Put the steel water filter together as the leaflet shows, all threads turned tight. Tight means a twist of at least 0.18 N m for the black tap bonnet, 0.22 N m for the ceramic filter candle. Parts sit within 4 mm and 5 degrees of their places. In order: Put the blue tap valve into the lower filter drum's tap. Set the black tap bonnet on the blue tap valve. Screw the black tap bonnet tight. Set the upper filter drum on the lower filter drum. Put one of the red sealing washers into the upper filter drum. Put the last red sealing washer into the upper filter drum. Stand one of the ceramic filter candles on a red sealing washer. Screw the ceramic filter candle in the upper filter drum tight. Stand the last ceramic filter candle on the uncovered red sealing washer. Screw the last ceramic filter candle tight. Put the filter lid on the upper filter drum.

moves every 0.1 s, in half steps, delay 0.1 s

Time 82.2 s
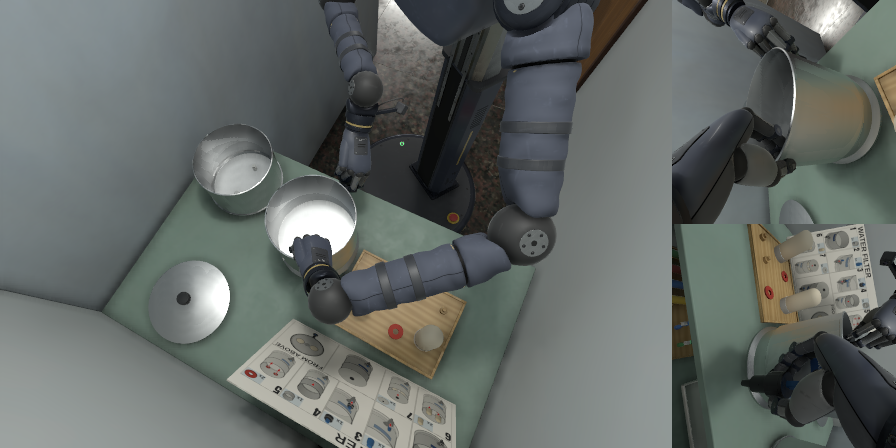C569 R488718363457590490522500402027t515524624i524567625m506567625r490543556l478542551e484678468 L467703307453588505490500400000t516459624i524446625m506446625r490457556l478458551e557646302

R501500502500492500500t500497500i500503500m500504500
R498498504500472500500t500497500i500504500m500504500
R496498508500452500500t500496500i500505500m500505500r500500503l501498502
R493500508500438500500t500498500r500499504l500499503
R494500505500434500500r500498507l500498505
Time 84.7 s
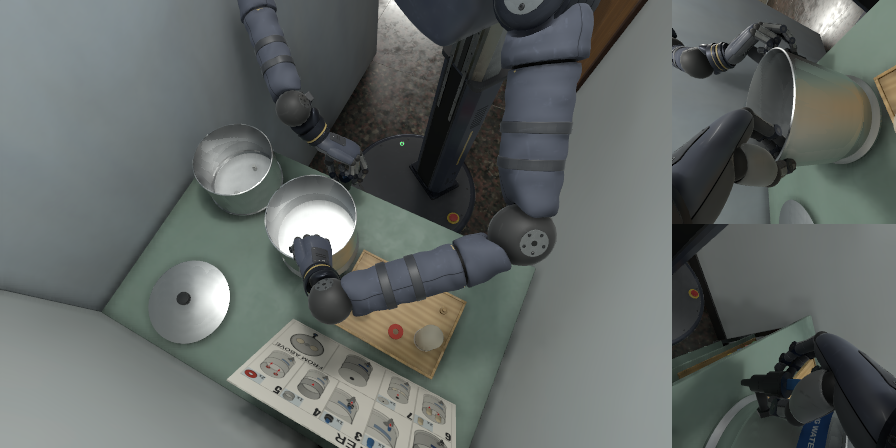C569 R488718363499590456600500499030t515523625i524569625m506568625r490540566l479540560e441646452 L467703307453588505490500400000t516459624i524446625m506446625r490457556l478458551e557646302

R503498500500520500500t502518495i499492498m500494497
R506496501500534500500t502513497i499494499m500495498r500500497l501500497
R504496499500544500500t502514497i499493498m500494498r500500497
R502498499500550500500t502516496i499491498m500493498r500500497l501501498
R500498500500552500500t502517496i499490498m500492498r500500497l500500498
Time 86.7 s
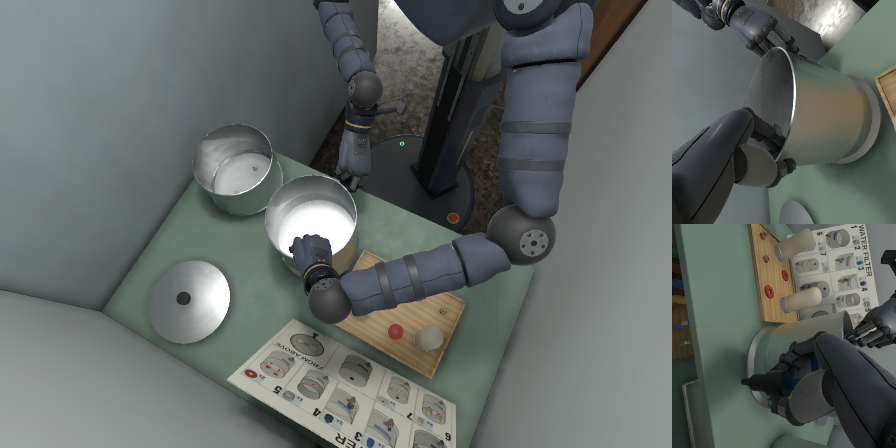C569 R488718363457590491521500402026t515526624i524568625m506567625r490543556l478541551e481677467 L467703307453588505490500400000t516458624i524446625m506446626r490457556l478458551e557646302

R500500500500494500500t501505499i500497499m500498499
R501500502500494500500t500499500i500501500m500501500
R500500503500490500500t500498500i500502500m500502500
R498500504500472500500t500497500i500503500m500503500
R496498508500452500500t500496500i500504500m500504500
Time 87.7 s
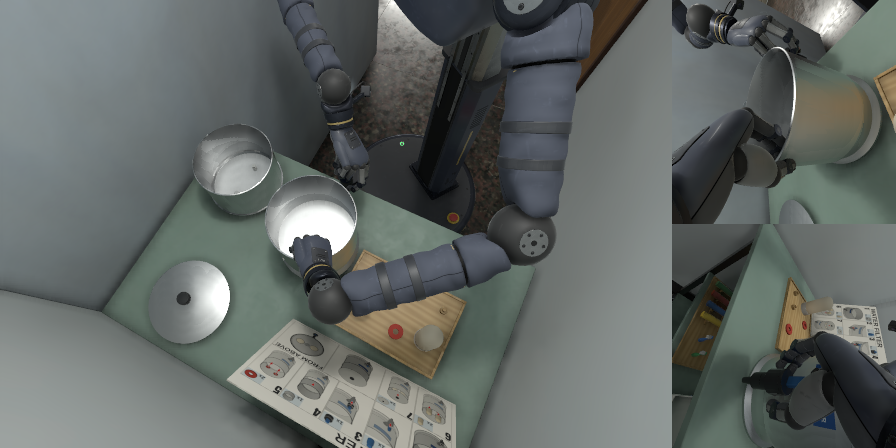C569 R488718363469590468572500430040t515520624i524574625m506574625r490541561l478540555e455663467 L467703307453588504490500400000t515459624i524446625m506446625r490457556l478458551e557646302

R496498501500448497500r500500502l500500502
R498500501500450497500r500500502
R501500502500454500500
R503500500500470500500r500500501l500500501e483464468
hold
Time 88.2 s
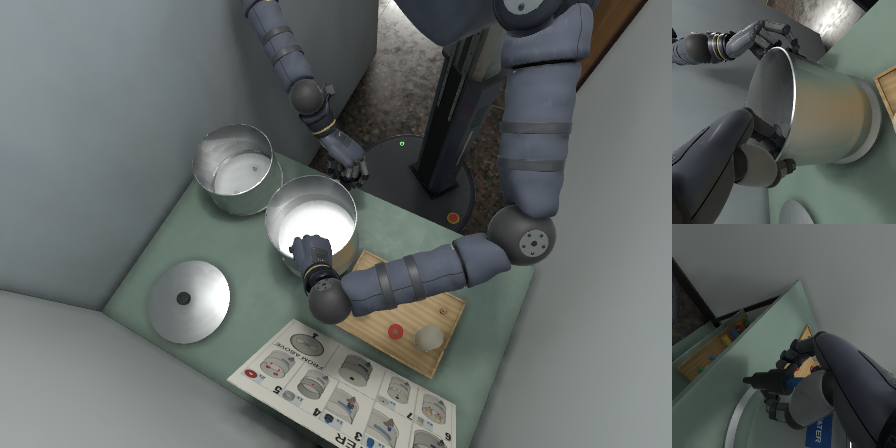C569 R488718363486590458596501470040t515519624i524574625m506574625r490541565l479539559e439645455 L467703307453588505490500400000t515459624i524446625m506446625r490457556l478458551e557646302

hold
hold
hold
hold
R500498500t500505500i500495500m500496500
R502496499
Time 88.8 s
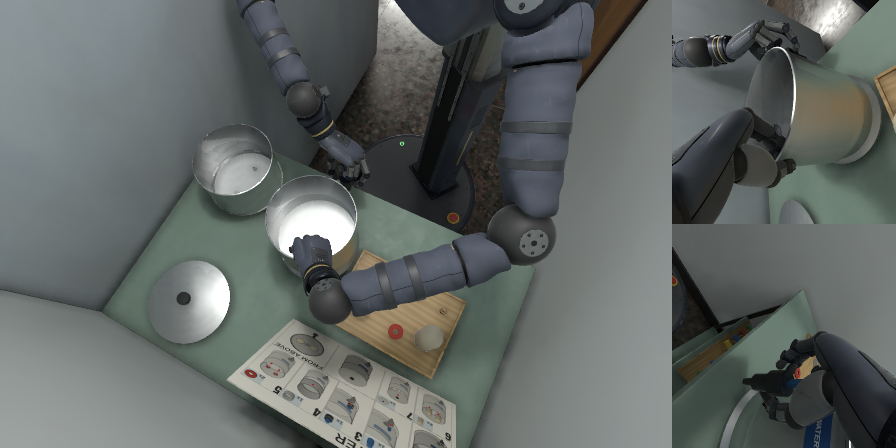C569 R488718363489590458597500475040t515519624i524574625m506574625r490541566l478539560e438643453 L467703307453588505490500400000t515459624i524446625m506446625r490457556l478458551e557645302

Ri500495500m500496500
R501500502500502500500t500504500i500495500m500496500
R500500503500504500500i499500500m500496500
Rt500499500m500496500
R500500500499504498500t500501500i499497500m501500500
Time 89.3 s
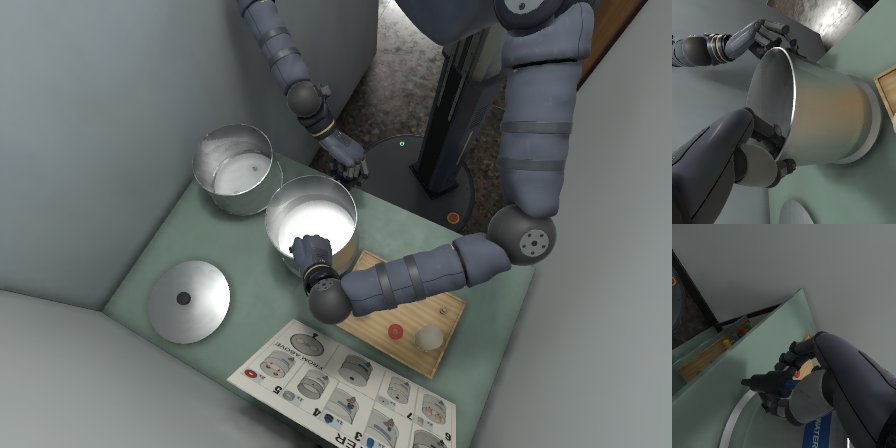C569 R488718363488590458596500474030t515524624i524570626m506568625r490541566l478539560e438643453 L467703307453588505490500400000t515459624i524446625m506446625r490457556l478458551e557645302

R500500500499506498500t501509499i500493499m500497499r500500499l501500499
R500500500500518500500t502517496i499490498m500494498r500500497l501500497
R499498498501532502500t502521494i499489497m499491497
R500498500500540500500r500500497l501500497
R500500500498544501500t503520494i498487497m500490497r500500497
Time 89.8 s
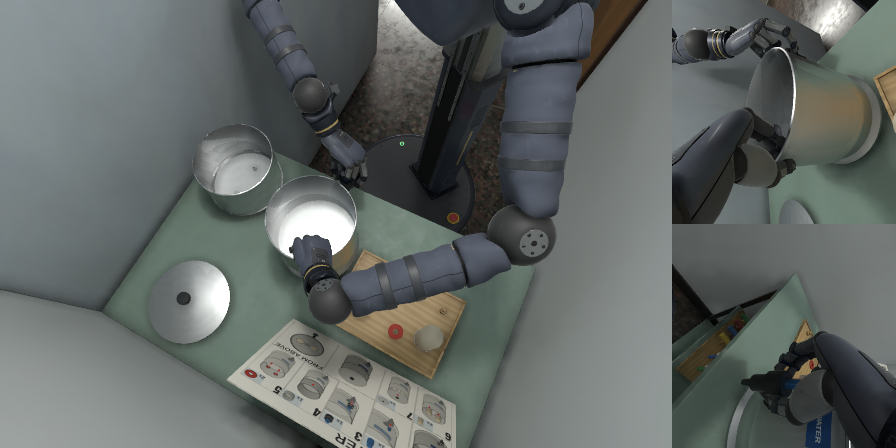C569 R488718363481590461591500458027t515526624i524568626m506567625r490540563l479539557e439646456 L467703307453588505490500400000t515459624i524446625m506446625r490457556l478458551e557645302

R500500500498546501500l500500498
R503500500500548500500r500500497l500500498
R504500499500550500500
R504500499500552503500r500501497l500501498
R504500499500552503500
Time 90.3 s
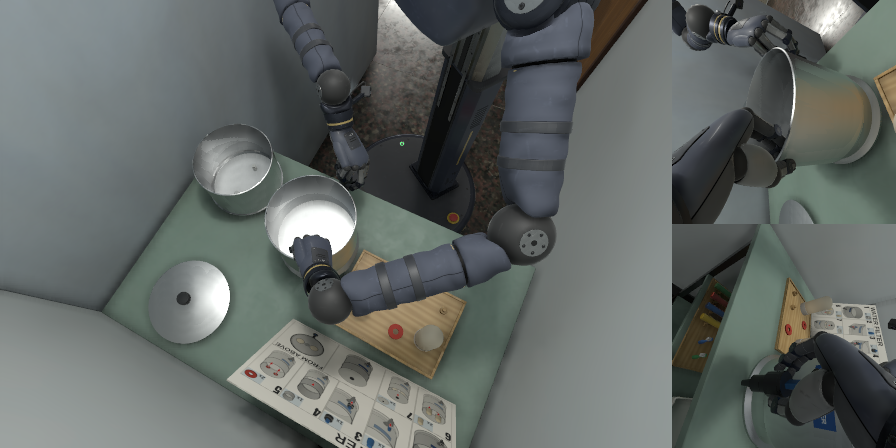C569 R488718363467590472563500423026t515526624i524568626m507566625r491540559l479539554e455663466 L467703307453588505490500400000t515459624i524446625m506446625r490457556l478458551e557645302

R505500496498552501500
R505500496498552501500t502521494r499501499l500501498
R505500496501548502500
R505500496501530502500
Rt503521494r500501499
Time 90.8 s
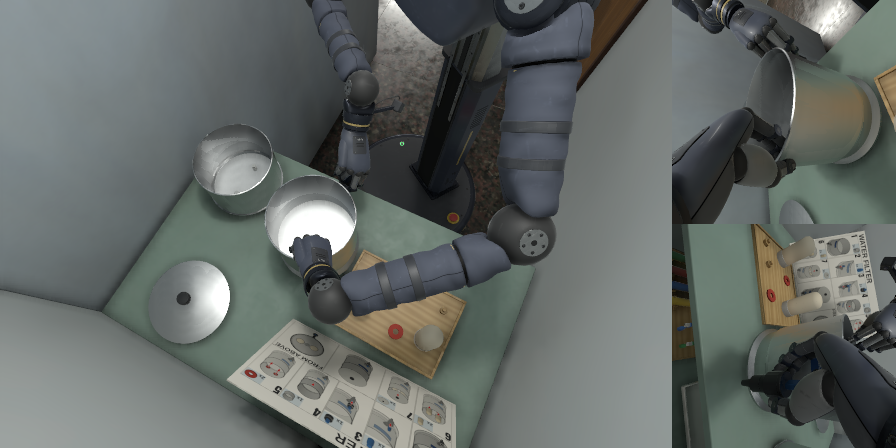C569 R488718363458590490522500403026t514525624i524567626m507566625r490542557l478541551e477675468 L467703307453588505490500400000t515459624i524446625m506446625r490457556l478458551e557645302

hold
hold
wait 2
R503500500
hold
hold
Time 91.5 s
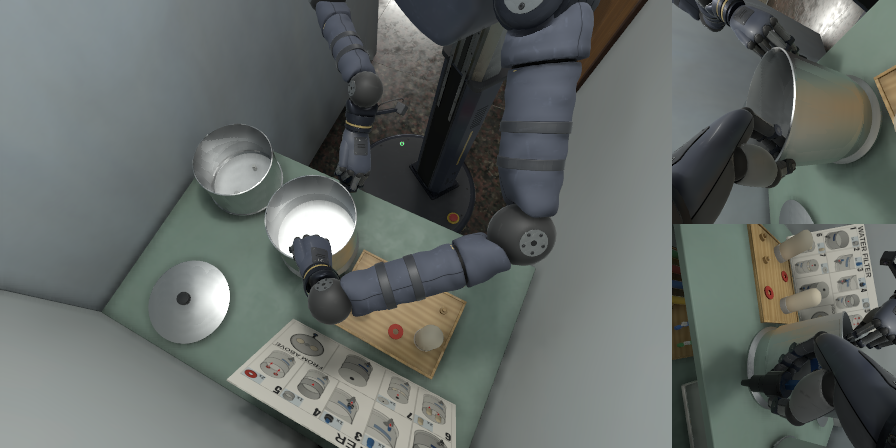C569 R488718363457590491521500402026t515525624i524567626m507566625r490543556l478541551e479676467 L467703307453588505490500400000t515459624i524446625m506446625r490457556l478458551e557645302

R503500500500498500500t502511498i499494499m500496499
R503500500500496500500t500499500i500499500m500499500
R501500502500494500500t500499500i500501500m500501500
R500500503500490500500t500498500i500503500m500503500
R496500505500474500500t500497500i500504500m500504500
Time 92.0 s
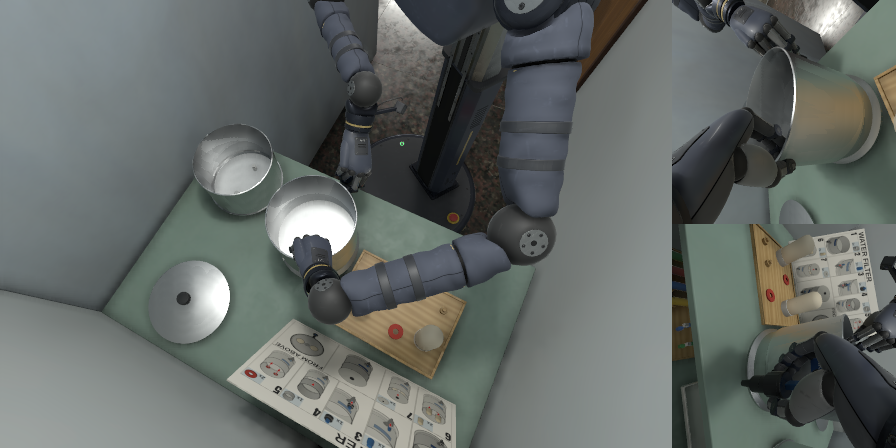C569 R489718363458590489525500403030t515523625i524569626m506568626r490543556l478541551e478676467 L467703307453588505490500400000t515459624i524446625m506446625r490457556l478458551e557645302

R495498506500456500500t500494500i500507500m500507500r500499502l500499501
R495498506500444500500t500496500i500504500r500497503l500498505
R494500505500438500500i500502499r500498506
R494500502499440498500t501500499r500499504
R496500501500444497500t501501500l501500502
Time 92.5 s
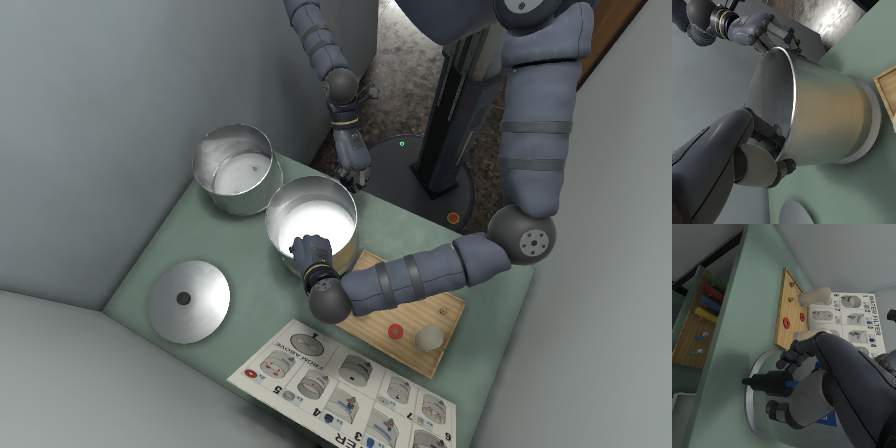C569 R488718363466590472565501424042t514518625i524575626m507575626r490540561l478539555e460667468 L467703307453588504490500400000t515459624i524446625m506446625r490457556l478458551e557645302

R498500501502450499500r500500502l501500502
R500500503500458500500r500500502
R501498502499474498500r500500502l500500502
Rr500500502l500500502
Rr500500502
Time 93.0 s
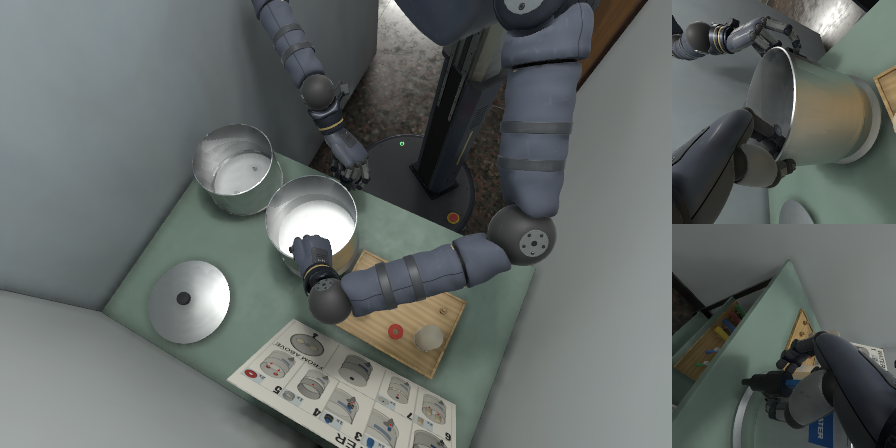C569 R488718363478590461587500451041t515519625i524575625m507575626r490540564l478539558e443652460 L467703307453588505490500400000t515459624i524446625m506446625r490457556l478458551e557645302

Rr500500502
hold
Li498506498
R498500501
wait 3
R500498503t500505500i500495500m500494500
R501498502501500502500
Rt500505499i500495500m500494499
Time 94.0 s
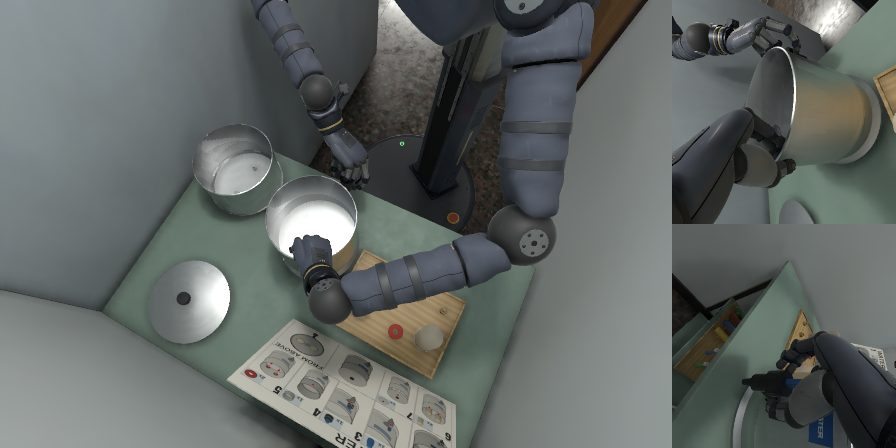C569 R488718363479590462587500451038t515520625i524574625m507574626r490540566l478539559e443651460 L467703307453588505490500400000t515459624i523446625m506446625r490457556l478458551e557645302

R500500500500502500500t500505500i500495500m500494499
R500500500500504500500i500495500m500494500
R500500500500504500500t500503499i499499499m500498499
R498500501500504500500t501512497i499496499m499496498r500500498l501500498
R498500501500506500500t502520494i499493498m499493496r500500497
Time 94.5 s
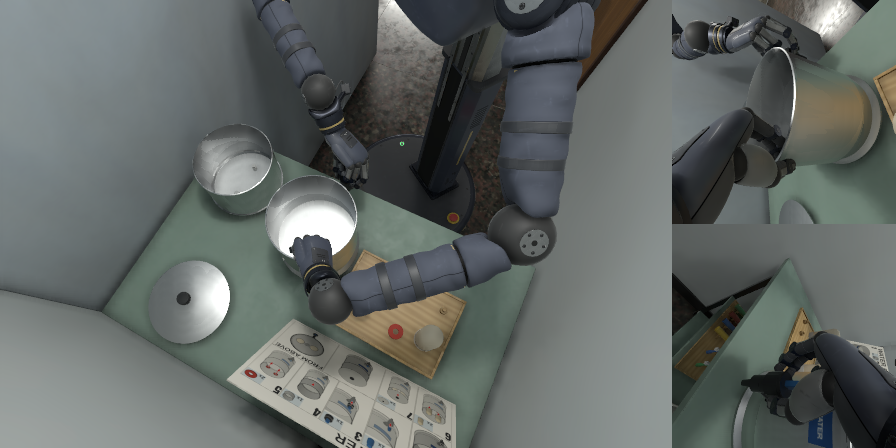C569 R489718363478590463586500449029t515524625i524568625m507567626r490540566l478539559e444652460 L467703307453588505490500400000t515459624i523446625m506446625r490457556l478458551e557645302

R498500501500520500500i499491498m500491497r500500497l501500497
R497498500500536500500t501519495i499489498m500490497r500500497
R500498500498548501500r500500497l501500498
R502500499498554501500r500500497l500500498
R503500498498558501500i498490497r500500497l500500498
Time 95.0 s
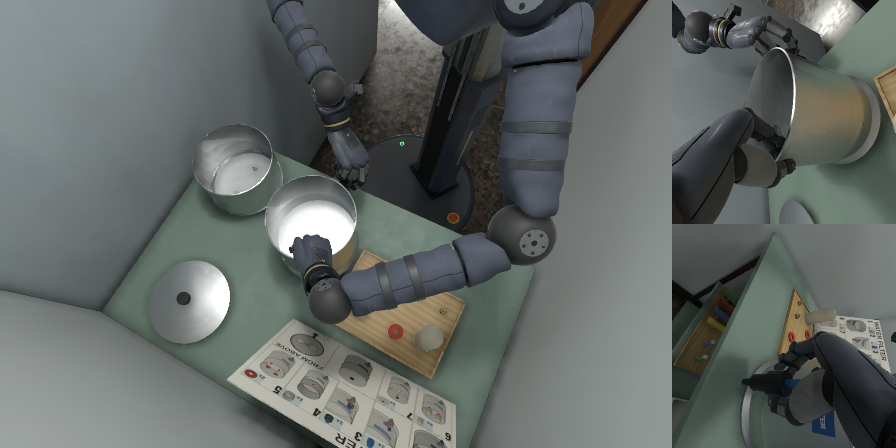C569 R488718363470590469571500430027t515526624i524568625m506567625r490540562l479539556e453661466 L467703307453588505490500400000t515459624i523446625m506446625r490457556l478458551e557645302

R505500496500558503500e589554507
R506500495501558502500t502520494r500501497l500501498
R505500494500554500500
R505500496498534501500
Rt503520494i499492498r499501499l500501499
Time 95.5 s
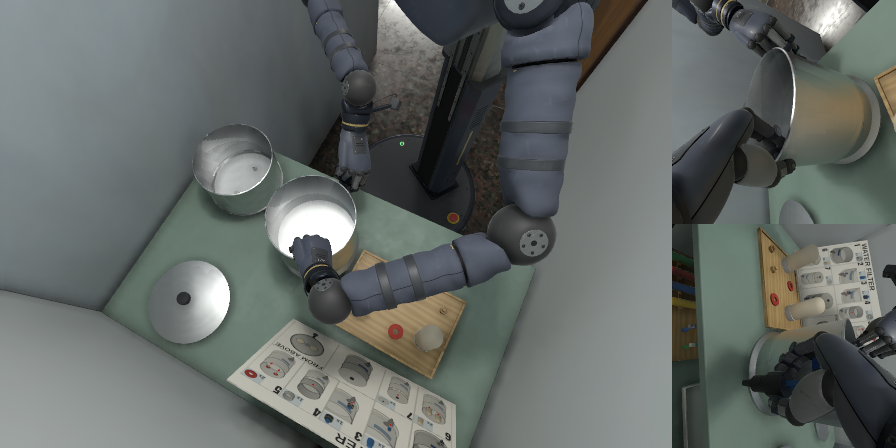C569 R488718363459590489526500403026t514526624i524567625m506567625r490540558l479540552e476675467 L467703307453588505490500400000t515459624i523446625m506446625r490457556l478458551e557645302

hold
hold
Ri498491498r500502499l500501499
hold
hold
hold
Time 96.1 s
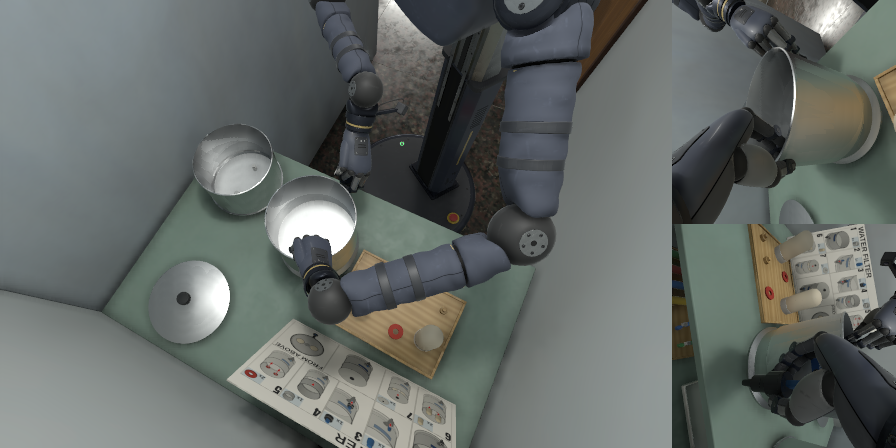C569 R489718363457590491521500402027t515526624i524568625m506567625r490543556l478542551e479676467 L467703307453588505490500400000t515459624i523446625m506446625r490457556l478458551e557645302

hold
Re521508504
hold
hold
hold
hold
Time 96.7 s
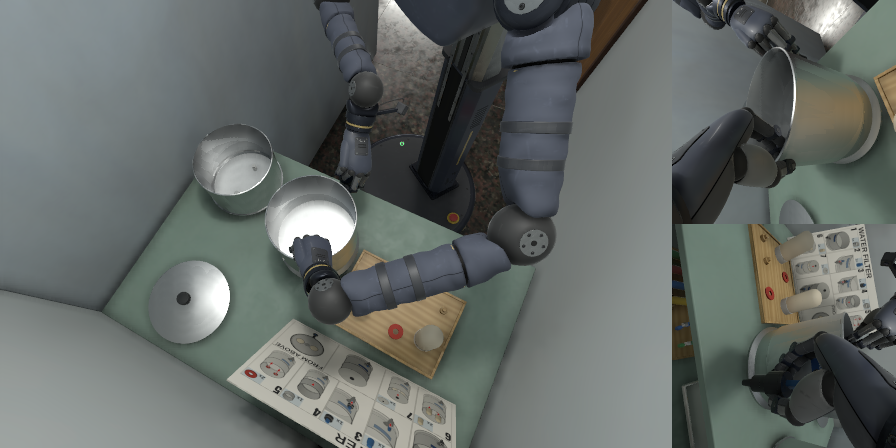C569 R489718363457590491521500402027t515526624i524568625m506567625r490543556l478542551e481677468 L467703307453588505490500400000t515459624i523446625m506446625r490457556l478458551e557646302

R500500500500498500500t502511498i499495499m500495499
R501500502500496500500t500501500i500499500m500499500
R501500502500494500500t500499500i500501500m500501500
R500500503500492500500t500498500i500503500m500503500
R498500504500476500500t500497500i500504500m500504500
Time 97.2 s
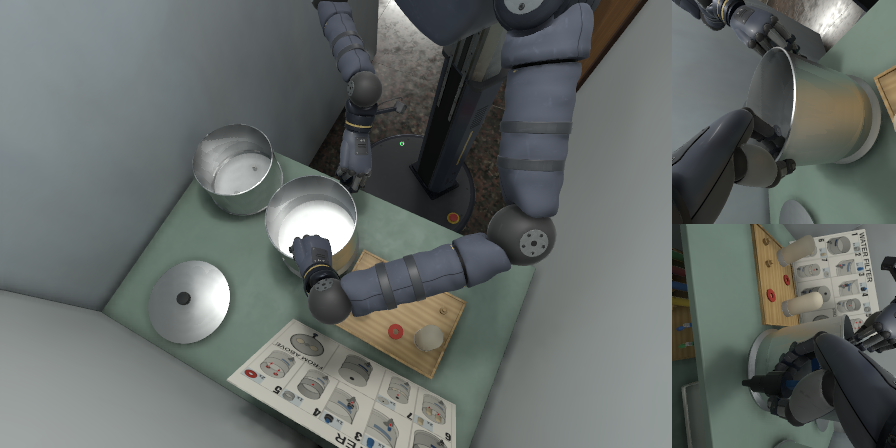C569 R489718363458590489525500403030t515524624i524569625m506568626r490543556l478542551e480677468 L467703307453588505490500400000t515459624i523446625m506446625r490457556l478458551e557646302

R496500505500456500500t500495500i500505500m500506500r500499502l500499501
R495498506500444500500i500503500r500498504l500498504
R494498505500440500500r500499503l501497504
R495500504499442498500r500499506l501499505
R495500504500446497500
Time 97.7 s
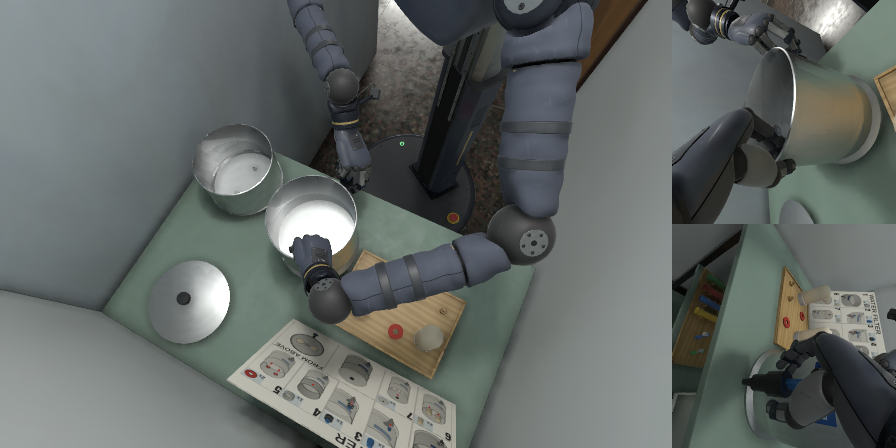C569 R488718363465590472564501423041t515519624i524574625m506575626r490541560l478539555e462669468 L467703307453588505490500400000t515459624i523446625m506446625r490457556l478458551e557646302

R498500501502450499500r500499505l500500503
R500500500500456500500r500500502
R501500502499472498500r500500502l500500502
hold
hold
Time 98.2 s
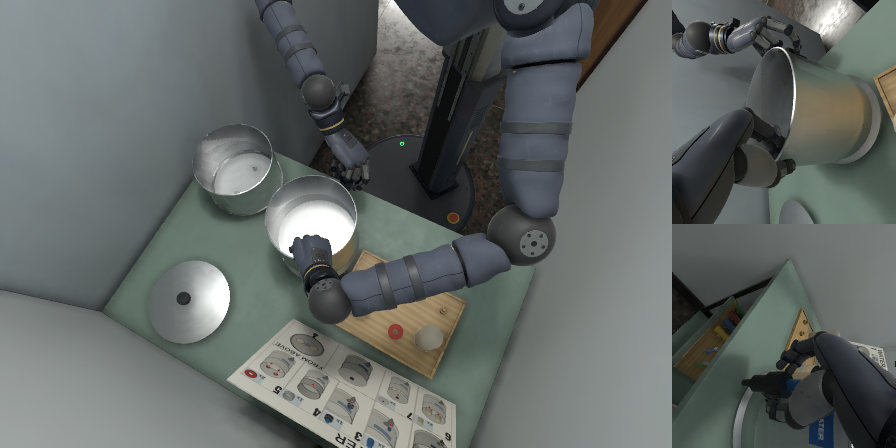C569 R489718363478590462587500451041t515519624i524574625m506575626r490540566l478539559e445654461 L467703307453588505490500401000t515459624i523446625m506446625r490457556l478458551e557646302

hold
hold
hold
R498498501
hold
hold
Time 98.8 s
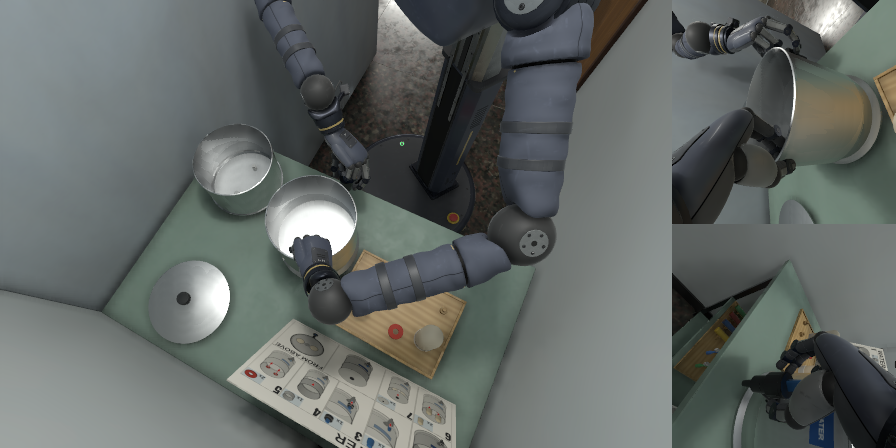C569 R488718363478590462587500450041t515519624i524574625m506575626r490540566l478539559e445654461 L467703307453588505490500400000t515459624i523446625m506446625r490457556l478458551e557646302

hold
R497500500t500505500i500495500m500494500
R497500500501500502500
R500500500501502502500t500505500i500495500m500494499
Rt500505500i500499500m500494499
R500500500500504500500m500494500
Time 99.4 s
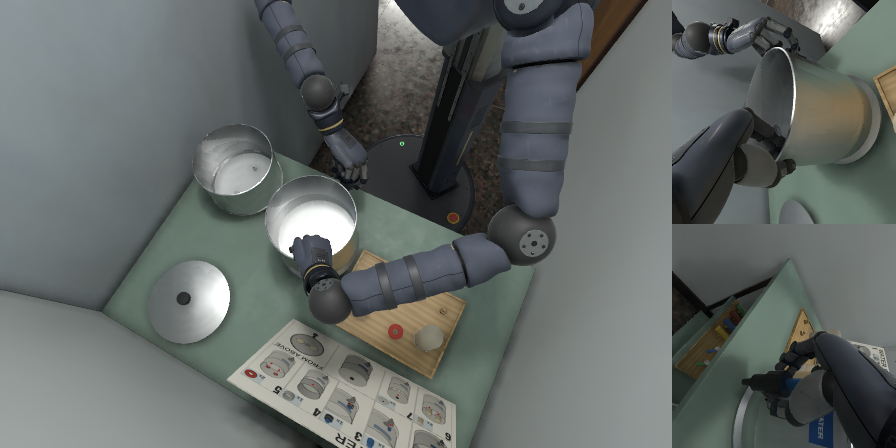C569 R488718363477590462586501450031t515523625i524570626m506568625r490540566l478539559e445654461 L467703307453588505490500400000t515459624i523446625m506446625r490457556l478458551e557646302

Rt500501500i500498500m500499500
R500500503500502500500t501508498i500494499m500497498r500500499l501500499
R500500503500506500500t502516496i499492498m500494497r500500497l501500497
R498500501500522500500t502521494i499490497m500491496
R500498500500538500500t502517496i499492498m500492497r500500497l501500497
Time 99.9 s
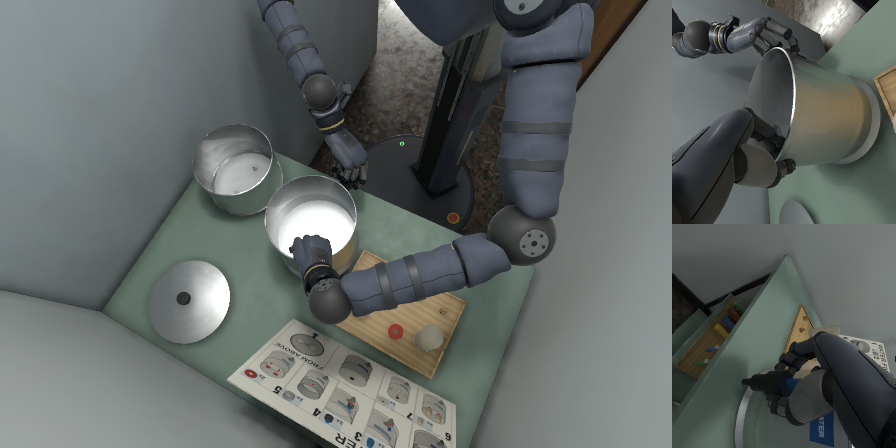C569 R488718363476590464584501445027t515525624i524568625m506567625r490540564l479539557e446655462 L467703307453588505490500400000t515459624i523446625m506446625r490457556l478458551e557646302

R500498500500550500500t501513497i499493499m500494498r500500497
R502498499498556501500t502514497r500500497l500500498
R503498498498558501500i498492498r500500497l500500498
R505500496498558501500t502516495m499492497r500500497l500500498
R506500495500558503500t502518495i498490498m499491497l500501498
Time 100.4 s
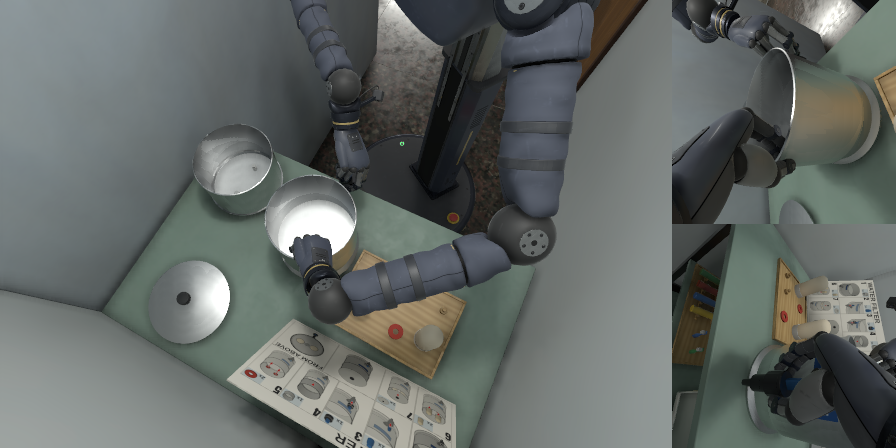C569 R488718363462590479549500413027t515525624i524568626m507567625r490540560l479540554e465670469 L467703307453588505490500400000t515459624i523446625m506446625r490457556l478458551e557646302

R505500494500554503500t502519494i499490497r500501498l500501498
R504500495498534501500
Rr500501499l500501499
R502498499501502502500t503517495i499493498m500494497r499501499l500501499
Rt503514497i499494499m500495498
